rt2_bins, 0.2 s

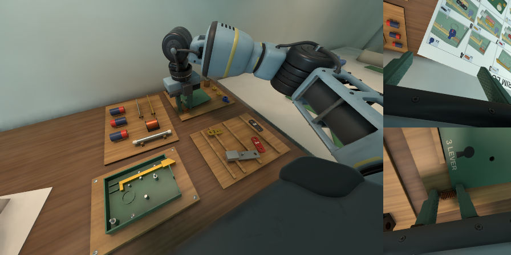R 590 -191 29, 0 -5 -100, 0 -100 5, 31. L 397 300 317, 41 0 -91, 0 100 0, 110. Base. Head -27 48. Camera 228 -36 339, 60 -31 -74, -45 -89 0

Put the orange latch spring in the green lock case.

0 128 128 130 128 128 128 165 128 128 128 128 128 128 0 128 128 128 128 128
